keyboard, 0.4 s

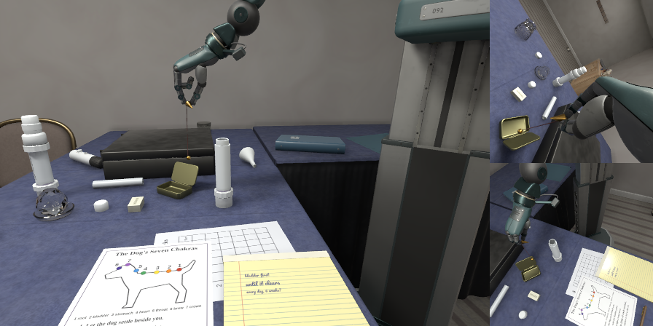R -147 60 726, -17 95 25, -98 -13 -16, 1, tips 15 35 124, 16 58 126, 6 44 68. Camera 335, 0 31 95, 100 0 0

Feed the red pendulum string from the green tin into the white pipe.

> d50 r65 s30 i6 q8 j2 x1
